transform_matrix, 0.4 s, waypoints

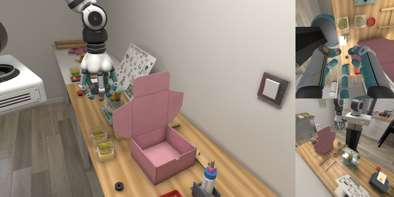R 336 -107 283, 1 1 -100, 21 -98 -1, 42, tips 0 -29 147, 27 -9 147, 17 23 147, -17 24 147, -28 -9 146. Base. Camera 1 -688 606, 62 63 -46, 72 -69 3
matrix: 0.977 0.213 0.006 0.336 0.213 -0.977 0.014 -0.107 0.009 -0.012 -1.000 0.283; gripper: 0.042; thumb: 0.000 -0.029 0.147; index: 0.027 -0.009 0.147; middle: 0.017 0.023 0.147; ring: -0.017 0.024 0.147; little: -0.028 -0.009 0.146
base: 0.000 0.000 0.000

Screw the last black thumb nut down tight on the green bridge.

matrix: 0.924 0.383 0.006 0.292 0.383 -0.924 0.002 -0.240 0.006 0.001 -1.000 0.259; gripper: 0.041; thumb: 0.000 -0.028 0.147; index: 0.028 -0.009 0.147; middle: 0.016 0.023 0.146; ring: -0.016 0.023 0.147; little: -0.027 -0.008 0.147
